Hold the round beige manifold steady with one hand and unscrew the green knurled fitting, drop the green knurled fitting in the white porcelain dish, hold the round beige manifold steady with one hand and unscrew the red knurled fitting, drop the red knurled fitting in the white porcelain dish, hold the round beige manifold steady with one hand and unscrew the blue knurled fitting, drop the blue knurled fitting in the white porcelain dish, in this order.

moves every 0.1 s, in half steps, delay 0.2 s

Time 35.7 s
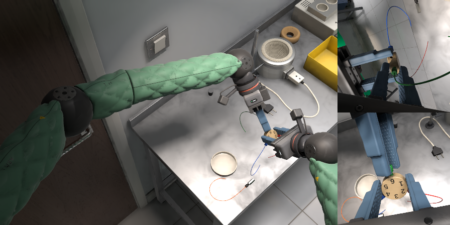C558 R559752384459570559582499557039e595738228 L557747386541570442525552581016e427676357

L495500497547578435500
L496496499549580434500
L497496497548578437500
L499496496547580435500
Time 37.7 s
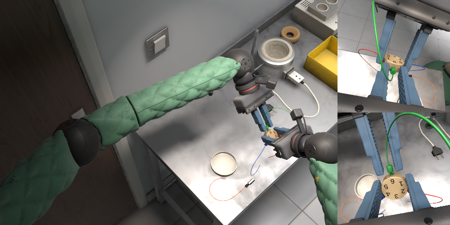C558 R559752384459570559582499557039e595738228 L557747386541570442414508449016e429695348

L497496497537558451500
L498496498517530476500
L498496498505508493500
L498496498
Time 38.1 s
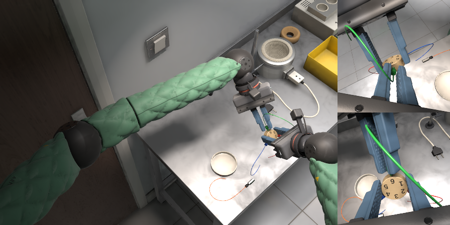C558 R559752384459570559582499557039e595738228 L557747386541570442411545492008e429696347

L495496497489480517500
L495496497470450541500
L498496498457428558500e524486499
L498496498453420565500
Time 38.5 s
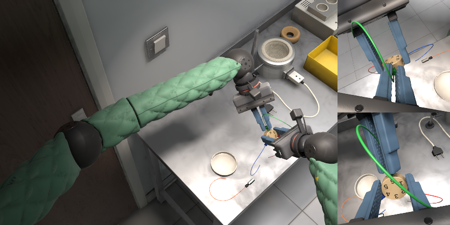C558 R559752384459570559582500557039e595738228 L557747386541570442409532474008e429696347

L496496499453422565500
L495496497453422565500e526484498
L495496497453422565500
L497496497453422565500
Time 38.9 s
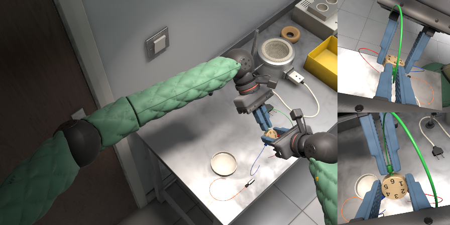C558 R559752384459570559582500557039e595738228 L557747386541570442437476426008e428694348

L497498497452422563500e527484500
L495496497451420566500
L495496497452424563500
L495496495453422565500
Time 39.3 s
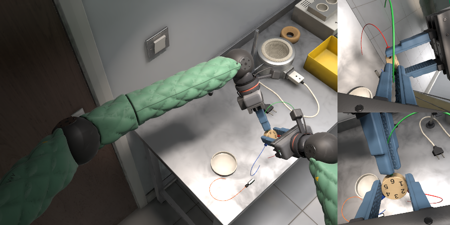C558 R559752384459570559582500558039e595738228 L557747387542570442505435424008e428693349

L497496495451422566500e526484498
L497494495451422566500
L497494495453422565500
L497494495453422565500e525476503
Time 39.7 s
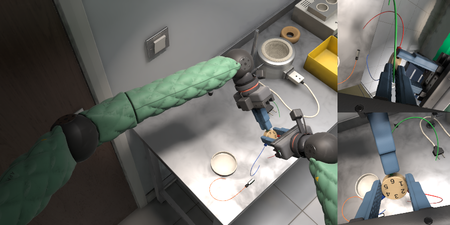C558 R559752384459570559582500558039e595738228 L557747387541570442569435470008e428691350

L497496495450422564500
L497494495452422563500e527478502
L497494495452422563500
L497494495451420566500
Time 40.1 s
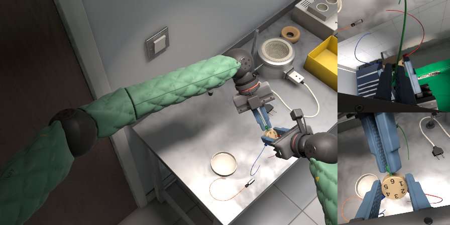C558 R559752384459570559582500558039e595738228 L557748387541570442591475534008e427688352

L497496495451420566500e531484500
L499494496451420566500
L499494496451420566500
L499494494451420566500e529478500
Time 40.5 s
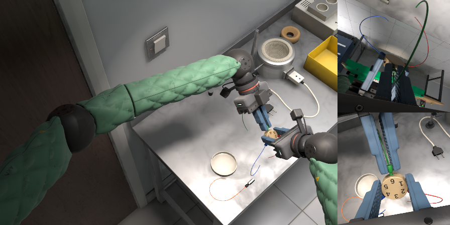C558 R559752384459570559582500557039e595738228 L557747387541570442555532577008e427685354

L499494494451418568500e529450510
L497494497449418568500e536430515
L497494497459432556514
L497496497478462531509
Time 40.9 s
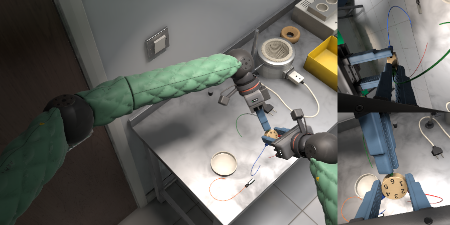C558 R560752384459570559582500557039e595738228 L557747386541570442484569571008e427675357

L497496497494490509500
hold
hold
hold
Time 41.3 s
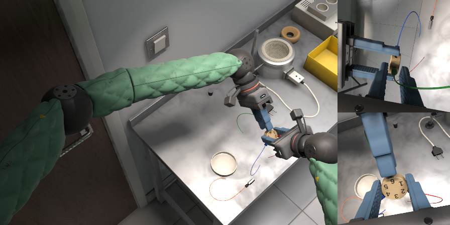C558 R559752384459570559582499557039e595738228 L557747386541570442462571559017e428672358

hold
hold
hold
L497496497520534471500e526512488
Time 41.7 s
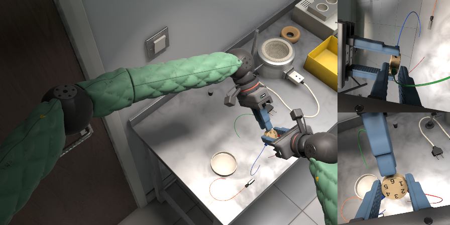C558 R559752384459570559582499557039e595738228 L557747386541570442462571559017e428672358

L497496497541566444500
L497496497549580432500
L497498497551584432500e526562468
L497498497549582434500e531572463
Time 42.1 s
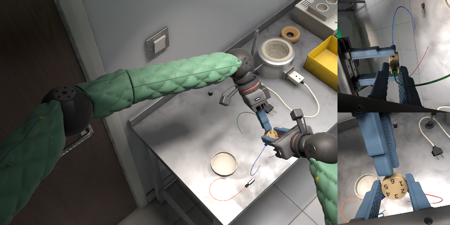C558 R559752384459570559582499557039e595738228 L557747386541570442511560579017e427675357

L495500497547580435500
L497498497547580435500
L498496498547578435500
L498496498547578435500
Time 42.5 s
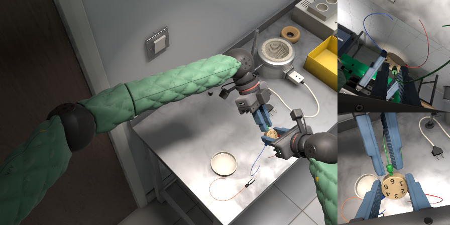C558 R559752384459570559582499557039e595738228 L557747386541570442574512566017e427686353

L497496497548578437500e528506488
L497496497548578437500
L498494498547578435500
L497496497547580435500e530504487
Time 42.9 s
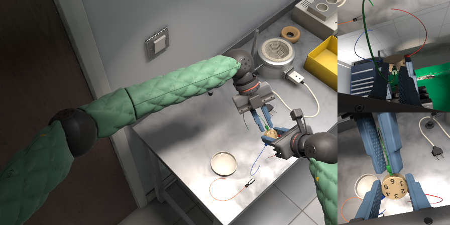C558 R559752384459570559582499557039e595738228 L557747386541570442590457512017e427689352

L497496497549580434500
L497496497548578437500
L497498497548578437500e532502489
L499496496547580435500
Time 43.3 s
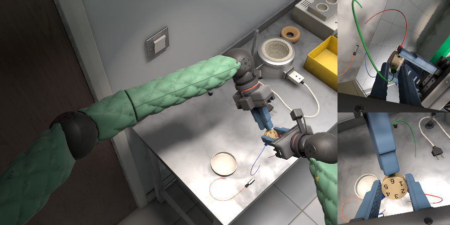C558 R559752384459570559582499557039e595738228 L557747387541570442550429450017e427691350

L498496498549580434500
L497496497547578435500e529500494
L497496497549582434500
L498496498548580437500
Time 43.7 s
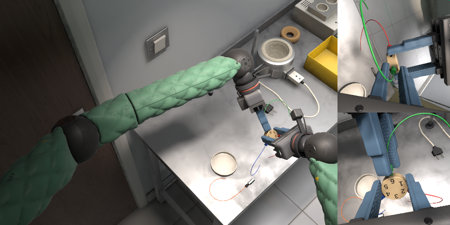C558 R559752384459570559582499557039e595738228 L557747386541570442478446419017e428693349

L497496497548578437500
L497496497547580433500
L495498497547580435500e527496492
L498496498549580434500
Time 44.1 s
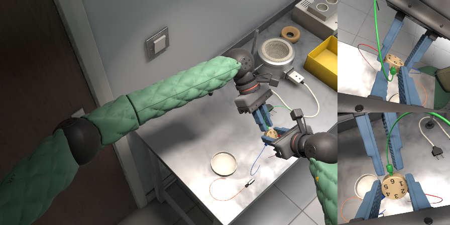C558 R559752384459570559582499557039e595738228 L557747386541570442421495439017e429694348

L496494501548576437484
L497496497533554454500
L497496497514522481500
hold
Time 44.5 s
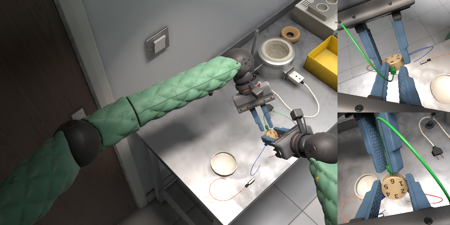C558 R559752384459570559582499557039e595738228 L557747386541570442411544490008e429695348

L497496497498498502500
L497496497484474522500
L497496497467444546500e525484501
L497496497456426561500
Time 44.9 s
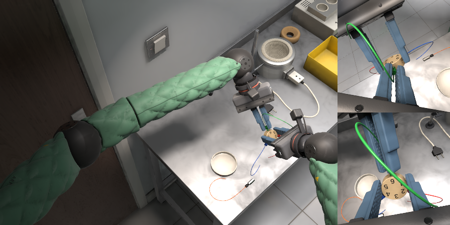C558 R559752384459570559582499557039e595738228 L557747386541570442410540485008e429695348

L498496498452422563500
L497496497453422565500e526484498
L497496497451420566500
L497496497452422563500
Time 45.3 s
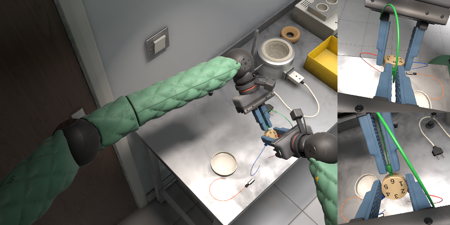C558 R559752384459570559582500557039e595738228 L557747387541570442427487433008e428694349

L495498497451420566500
L495496497453422565500e527482500
L495496497453422565500
L497496497453422565500
